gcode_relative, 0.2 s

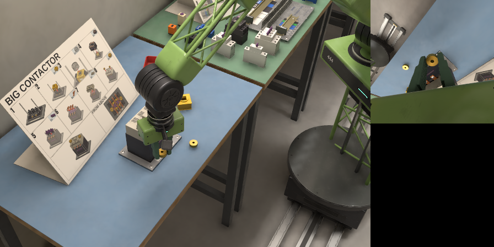R 941 254 98, 0 0 -100, 99 14 0, 24. Base. Camera 1154 1017 1024, -24 -66 -71, -94 34 1

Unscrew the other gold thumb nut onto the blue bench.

G91 G1 X-4.0 Y8.9 Z-25.6 A0.4 B-0.1 C-16.7 S15.7
